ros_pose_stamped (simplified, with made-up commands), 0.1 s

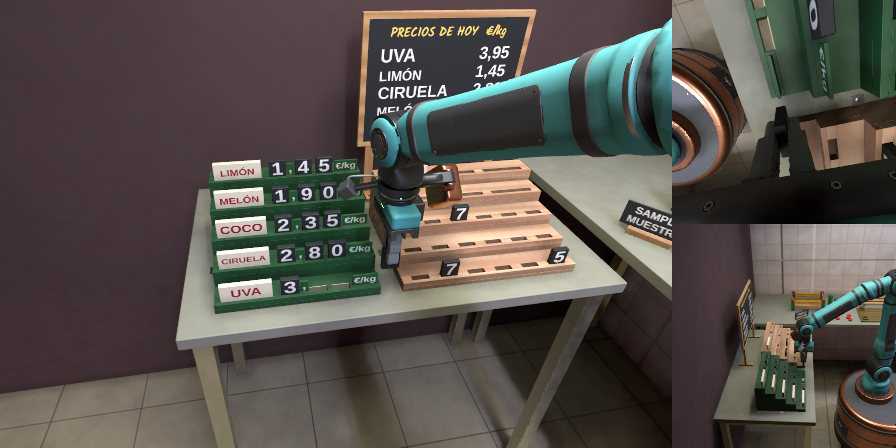R 450 329 41, 1 0 -100, 91 42 1, 10. Camera -169 280 526, 80 20 -57, 25 -97 2
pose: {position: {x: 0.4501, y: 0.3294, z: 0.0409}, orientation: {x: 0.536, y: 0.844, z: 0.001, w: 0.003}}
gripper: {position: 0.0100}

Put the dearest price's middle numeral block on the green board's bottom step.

pose: {position: {x: 0.4225, y: 0.3895, z: 0.0415}, orientation: {x: 0.536, y: 0.844, z: 0.003, w: 0.000}}
gripper: {position: 0.0000}
